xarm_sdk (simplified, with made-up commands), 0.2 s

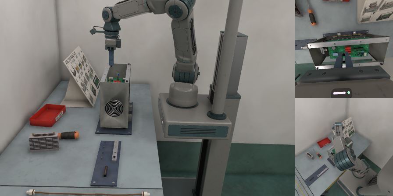R 424 -22 301, 0 0 -100, 0 -100 0, 8. Base. Camera 320 1250 639, -6 -92 -38, -100 4 6
arm.set_servo_cartesian([424.0, -21.8, 300.5, -179.9, -0.2, -0.1])
arm.set_gripper_position(63)
base.move(0.0, 0.0, 0.0)

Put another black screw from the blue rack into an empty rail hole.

arm.set_servo_cartesian([431.4, -61.3, 301.5, -180.1, -0.3, -0.1])
arm.set_gripper_position(53)
base.move(0.1, 0.0, 0.0)
